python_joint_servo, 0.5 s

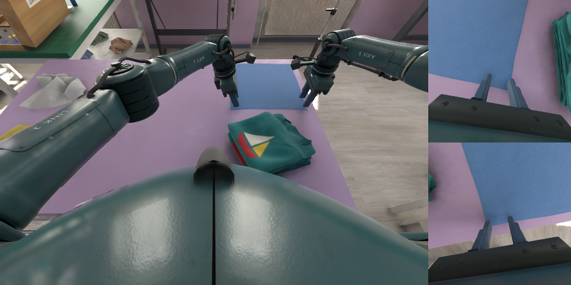R joints 83 37 -101 54 -86 74 -73, 590 -340 845, 1 0 -100, 100 0 1, 36. L joints 75 -11 -83 25 -88 69 -59, 590 -81 846, 0 -34 -94, -100 1 0, 35. Torso joints 397. Base. Head 0 57. Camera 99 0 1311, 54 0 -84, 0 -100 0
right.servo_j([1.442, 0.651, -1.767, 0.936, -1.494, 1.285, -1.282])
right.gripper.move(0.036)
left.servo_j([1.306, -0.195, -1.452, 0.433, -1.537, 1.209, -1.022])
left.gripper.move(0.035)
torso.move(0.397)
base.move(0.000, 0.000, 0.000)
head.move(-0.001, 1.000)

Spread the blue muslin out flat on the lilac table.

right.servo_j([1.433, 0.649, -1.768, 0.932, -1.496, 1.276, -1.282])
left.servo_j([1.300, -0.214, -1.451, 0.395, -1.536, 1.203, -1.043])
